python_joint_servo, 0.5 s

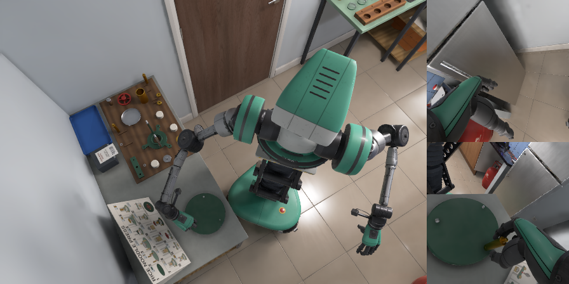R joints 26 51 -35 65 97 -73 -94, 431 -362 78, 0 -1 -100, 14 99 -1, 24, tips 15 28 124, 24 67 125, 6 66 125, -10 40 66, -22 40 59. L joints -61 34 34 125 41 -41 10, 234 441 120, -1 0 -100, -98 -17 1, 96, tips 15 12 123, 21 -106 124, 4 -106 125, -13 -107 122, -28 -104 102. Torso joints 440. Base. Camera 551 -97 1609, -35 -18 -92, -35 94 -5
right.servo_j([0.459, 0.887, -0.607, 1.126, 1.691, -1.268, -1.642])
right.gripper.move(0.024)
right.move_thumb(0.015, 0.028, 0.124)
right.move_index(0.024, 0.067, 0.125)
right.move_middle(0.006, 0.066, 0.125)
right.move_ring(-0.010, 0.040, 0.066)
right.move_little(-0.022, 0.040, 0.059)
left.servo_j([-1.063, 0.592, 0.596, 2.190, 0.719, -0.708, 0.174])
left.gripper.move(0.096)
left.move_thumb(0.015, 0.012, 0.123)
left.move_index(0.021, -0.106, 0.124)
left.move_middle(0.004, -0.106, 0.125)
left.move_ring(-0.013, -0.107, 0.122)
left.move_little(-0.028, -0.104, 0.102)
torso.move(0.440)
base.move(0.000, 0.000, 0.000)

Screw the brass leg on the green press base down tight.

right.servo_j([0.774, 0.709, -0.843, 0.775, 1.575, -1.640, -2.220])
right.gripper.move(0.016)
right.move_thumb(0.015, 0.032, 0.124)
right.move_index(0.024, 0.061, 0.125)
right.move_little(-0.021, 0.040, 0.060)
left.servo_j([-1.065, 0.589, 0.597, 2.192, 0.717, -0.707, 0.174])
